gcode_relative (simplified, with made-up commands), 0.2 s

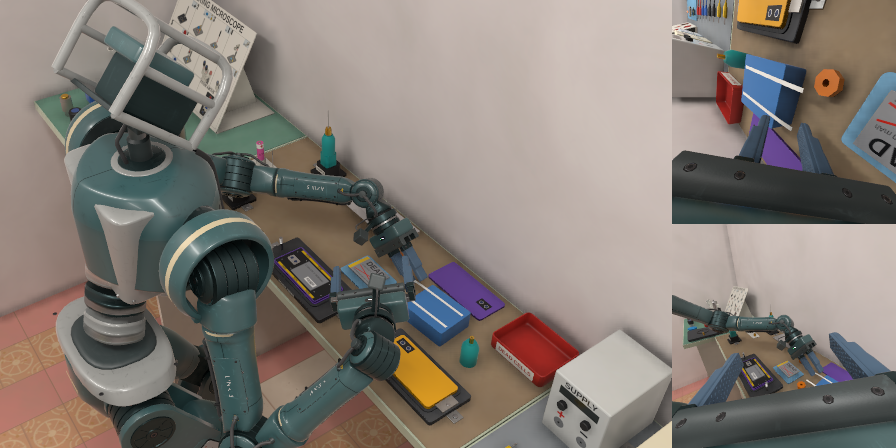R 300 -290 275, 58 81 -7, 81 -56 20, 110. L 514 -174 50, 7 -76 -64, -6 64 -77, 36. Base. Camera -321 -1067 1203, 44 63 -64, 82 -57 0

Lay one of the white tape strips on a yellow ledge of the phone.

T2 G91 G1 X0.0 Y-3.8 Z-0.3
